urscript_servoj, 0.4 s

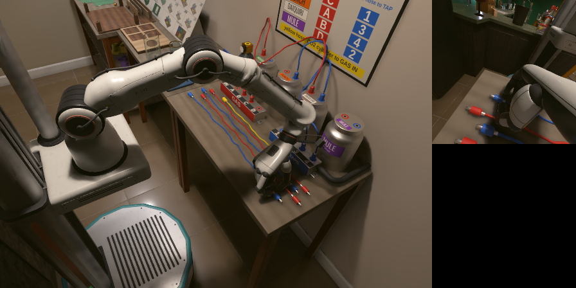R joints 18 63 68 -56 100 151, 557 -312 13, -1 -34 -94, -100 4 0, 13, tips 24 42 155, 24 91 156, 9 62 105, -14 57 94, -30 55 85. Torso joints 595. Base. Camera 69 -696 866, 36 59 -72, 87 -50 2
servoj([0.3211, 1.0931, 1.1948, -0.9831, 1.7508, 2.6277])
rq_move(231)
set_thumb([0.024, 0.042, 0.155])
set_index([0.024, 0.091, 0.156])
set_middle([0.009, 0.062, 0.105])
set_ring([-0.014, 0.057, 0.094])
set_little([-0.030, 0.055, 0.085])
set_torso([0.595])
set_base([0.000, 0.000, 0.0000])

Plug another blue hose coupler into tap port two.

servoj([0.3337, 1.1320, 1.1695, -0.9812, 1.7237, 2.6370])
set_thumb([0.024, 0.043, 0.154])
